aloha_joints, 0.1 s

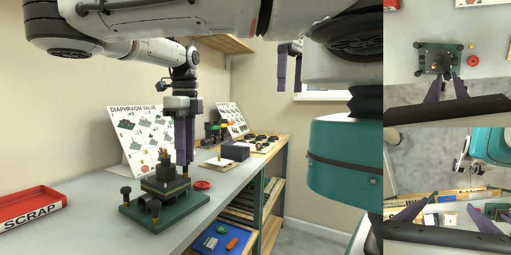R joints 132 65 -97 121 -58 107 -121, 322 -280 1149, 0 0 -100, 0 100 0, 128. L joints 90 36 -90 109 90 -90 -89, 420 124 954, 0 0 -100, 31 -95 0, 32. Torso joints 388. Base. Camera 11 480 1113, 73 -67 -13, -68 -73 0
[1.569, 0.624, -1.569, 1.899, 1.572, -1.568, -1.547, 0.25, 2.298, 1.141, -1.693, 2.106, -1.020, 1.871, -2.110, 1.00, 0.388, 0.000, 0.000, 0.000]

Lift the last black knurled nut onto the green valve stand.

[1.563, 0.625, -1.564, 1.901, 1.566, -1.570, -2.061, 0.25, 2.298, 1.141, -1.693, 2.105, -1.021, 1.871, -2.110, 1.00, 0.389, 0.000, 0.000, 0.000]
